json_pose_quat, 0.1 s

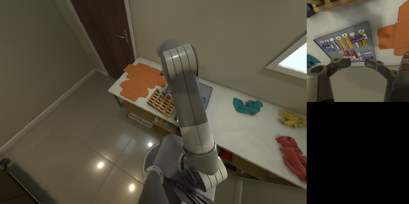R 650 289 999, 24 -30 -93, 43 89 -17, 35, tips 0 -30 158, 30 125 157, 0 28 160, -30 124 158. Base. Camera 1 184 1658, 45 21 -87, 41 -91 0
{"arm": {"position": [0.650, 0.289, 0.999], "rotation": [0.149, 0.206, 0.959, -0.123], "gripper": 0.035, "thumb": [0.000, -0.030, 0.158], "index": [0.030, 0.125, 0.157], "middle": [0.000, 0.028, 0.160], "ring": [-0.030, 0.124, 0.158]}, "base": [0.000, 0.000, 0.000]}

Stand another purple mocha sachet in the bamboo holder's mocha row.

{"arm": {"position": [0.655, 0.287, 0.978], "rotation": [0.112, 0.378, 0.917, -0.055], "thumb": [0.000, -0.031, 0.157], "index": [0.030, 0.124, 0.157], "ring": [-0.030, 0.125, 0.157]}}
